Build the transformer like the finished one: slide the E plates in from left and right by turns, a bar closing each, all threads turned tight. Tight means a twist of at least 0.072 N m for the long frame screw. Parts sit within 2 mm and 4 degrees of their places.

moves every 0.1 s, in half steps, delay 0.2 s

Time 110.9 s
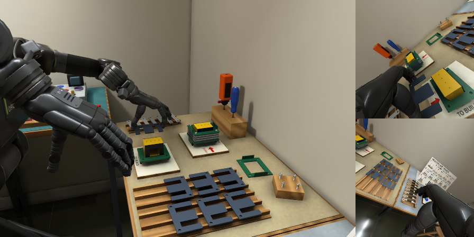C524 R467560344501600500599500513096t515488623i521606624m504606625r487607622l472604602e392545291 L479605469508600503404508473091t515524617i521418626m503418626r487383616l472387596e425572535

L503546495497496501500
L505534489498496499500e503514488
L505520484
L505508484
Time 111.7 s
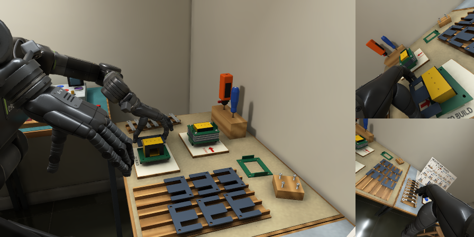C524 R467560344501600500599500513096t515488623i521606624m504606625r487607622l472604602e392545291 L481615464508600502405508470091t515524617i521418626m503418626r487383616l472387596e426577531

L501508487
hold
hold
hold
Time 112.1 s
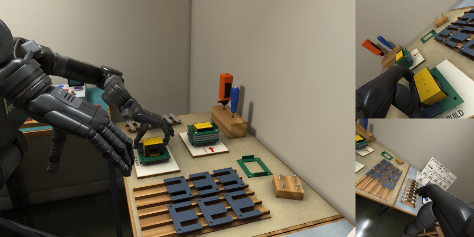C524 R467560344501600500599500513096t515488623i521606624m504606625r487607622l472604602e392545291 L481618461508600502405508470091t515524617i521418626m503418626r487383616l472387596e427579527

Lt500499500i500489500m500486501l500499500
Li500486499
Li499486499m500486500
Li500493499m500489498
Lt500501500i500501500m500496499
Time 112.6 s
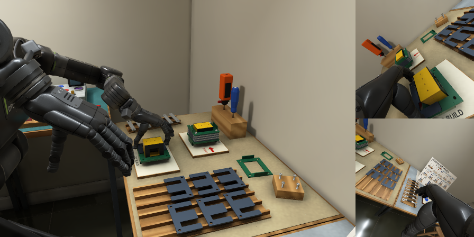C524 R467560344501600500599499513096t515488623i521606624m504606625r487607622l472604602e392545291 L481618461508600502405508470096t515524617i521410626m503408627r487383616l472387596e427580527

Li500504501m500500499
Li500504501m500503500
hold
hold
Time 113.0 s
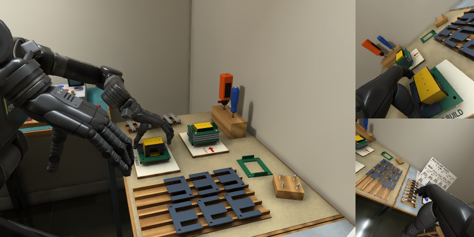C524 R467560344501600500599499513096t515488623i521606624m504606625r487607622l472604602e392545291 L481618461508600502405508470096t515524617i521406625m503400626r487383616l472387596e427580527

L491498522499500506500
L479496541496500510500
L464494546497500512500i500499500m500499500
L453494534496500510500e475490536
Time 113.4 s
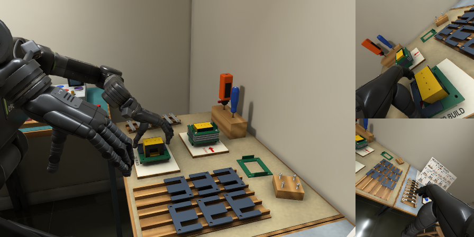C524 R467560344501600500599500513096t515488623i521606624m504606625r487607622l472604602e392545291 L480618463506600502405506470096t515524617i521408626m503402626r487383616l472387596e427579528

L441496511499500506500l500500501e484496521
L434500492i500502499
L446500478i500501499
L465500473m501500499
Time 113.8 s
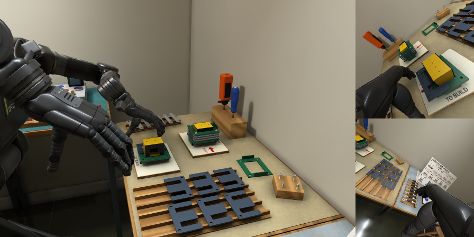C524 R467560344501600500599500513096t515488623i521606624m504606625r487607622l472604602e392545291 L471617468501600500405501470096t515524617i521406626m503402626r487383616l472387596e421578536

L488500471i500499500
L502500471
L507500469499500502500i501501501
L508498472i502503502
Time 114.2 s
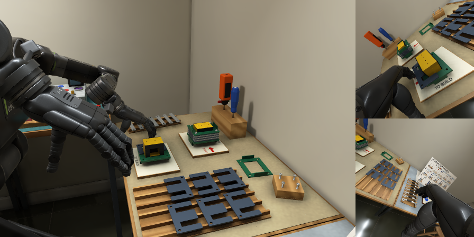C524 R467560344501600500599499513096t515488623i521606624m504606625r487607622l472604602e392545291 L465617462501600500405501470096t515524617i520406625m504402625r487383616l473389597e423580533

Li503504502
hold
L499498506i503502500
L498496511i502498499
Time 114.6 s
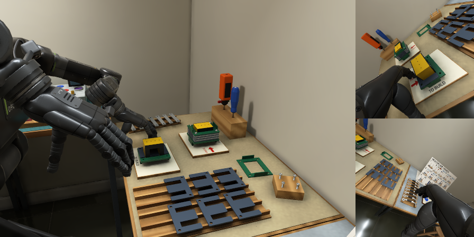C524 R467560344501600500599499513096t515488623i521606624m504606625r487607622l472604602e392545291 L466617458500600500405500470096t515524617i521408627m504402625r487383616l473389597e426582527

L498496511i500494498
Li498496498
Li498500499
Li499502500
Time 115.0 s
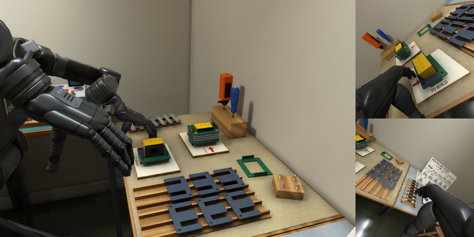C524 R467560344501600500599499513096t515488623i521606624m504606625r487607622l472604602e392545291 L466617459500600500405500470096t515524617i523405625m504402625r487383616l473389597e425581528

hold
hold
L499500502
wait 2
L500492504t500493504i500483497m500487498r500505503l499502501
L499484506t500495502i500481495m500485496r500503502l499500500
L496480510500506500500
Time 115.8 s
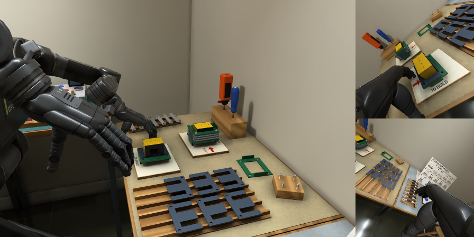C524 R467560344501600500599499513096t515488623i521606624m504606625r487607622l472604602e392545291 L466617459500600500405500470096t515524617i521406625m504401625r487383616l472389597e425581529

L495480516500512500500e492478524
L492482528501524498500
L489482536499532497500
L483482542499538497500
